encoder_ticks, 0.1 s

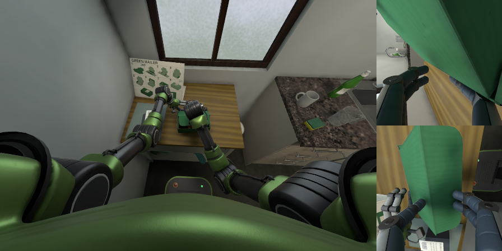R joints -32 8 112 -20 -78 -157, 520 2 175, 11 0 -99, -99 -9 -11, 52, tips 0 -35 146, 12 34 147, -12 34 147. L joints -3 33 52 22 -84 -91, 649 27 85, -3 -88 -47, 2 47 -88, 40, tips 0 29 146, 12 -28 147, -12 -28 146. Torso joints 677. Base. Camera 98 4 864, 47 2 -88, 4 -100 0
1684,2138,3321,1825,1165,266,52,0,-35,146,12,34,147,-12,34,147,2013,2422,2634,2297,1090,1013,40,0,29,146,12,-28,147,-12,-28,146,677,0,0,2048

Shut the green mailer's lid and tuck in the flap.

1677,2107,3337,1802,1219,284,52,0,-36,146,12,34,147,-12,34,147,2012,2420,2639,2297,1089,1014,40,0,29,146,12,-28,147,-12,-27,146,677,0,0,2048
